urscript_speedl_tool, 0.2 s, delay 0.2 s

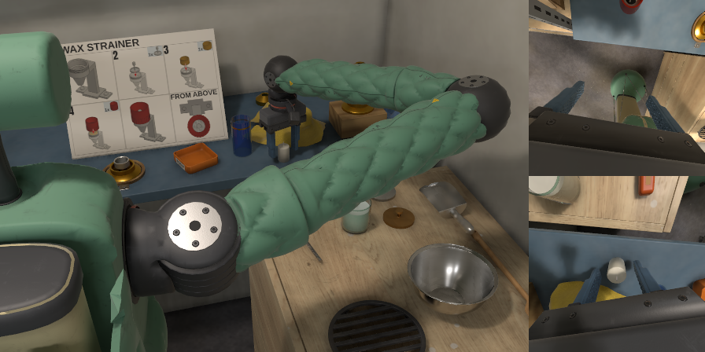R 21 795 1284, 0 100 0, -86 0 -51, 58. L -677 528 991, 0 100 0, 99 0 10, 110. Base. Camera 829, -2 56 83, 100 4 0

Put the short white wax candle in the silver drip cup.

speedl(in_tool([0.002, 0.000, 0.003, 0.02, 0.02, 0.00]), a=5) # right
rq_move(214) # right
speedl(in_tool([0.000, 0.000, 0.000, 0.00, 0.00, 0.00]), a=5) # left
rq_move(0) # left
set_base([0.000, 0.000, 0.00])
